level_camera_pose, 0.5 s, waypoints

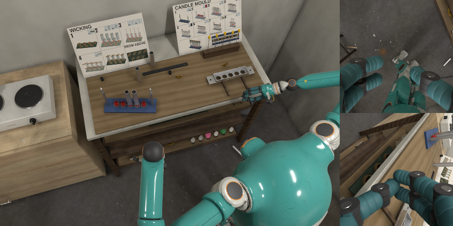R 369 1208 733, -86 52 -2, -51 -84 17, 0, tips 0 -4 145, 12 5 146, -12 4 146. L -70 1070 303, -1 100 0, 30 0 95, 31, tips 0 24 145, 12 -23 147, -12 -24 146. Base. Camera 2193, -2 88 47, 100 2 0
R592802433414552498449416517000t500500500i500500500m500500500 L482768326499600500530500595031t500500500i500500500m500500500 B500500500

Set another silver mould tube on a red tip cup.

R613820421441579481426439474000t500502499i500499499m500498499 Lm500499500
